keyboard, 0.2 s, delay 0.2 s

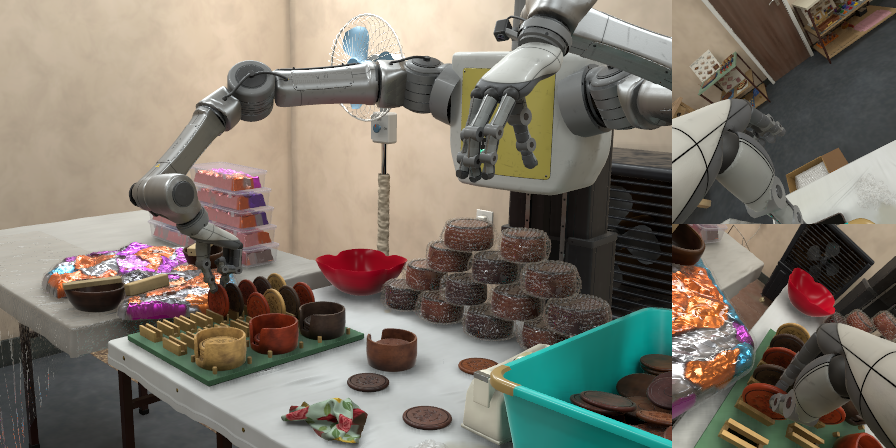R -242 472 1603, 0 100 0, 76 0 65, 0, tips 17 40 134, 18 58 135, 7 47 77, -11 44 69. L 199 135 985, 0 100 0, 70 0 71, 104, tips 9 10 133, 25 -112 135, 6 -113 135, -11 -113 131. Base. Camera 560, 0 21 98, 100 0 0

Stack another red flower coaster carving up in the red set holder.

R> d7 r32 w1 k3 j4 middle 0 0 -1 ring 0 0 -1
